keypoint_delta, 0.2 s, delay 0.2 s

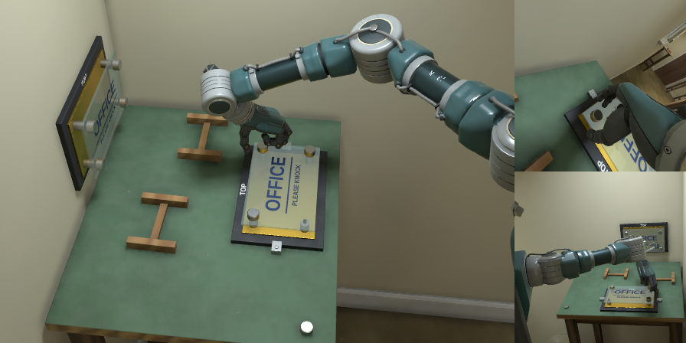R 25 1012 1024, 0 100 0, 93 0 37, 58, tips 16 10 124, 23 87 125, 6 80 125, -10 40 65, -21 40 59. Base. Camera 1919, 1 73 68, 100 -1 0

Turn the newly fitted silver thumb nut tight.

R506482478506499498493499503t499502500i500495501m500503501r500500500l500499500 B500500500
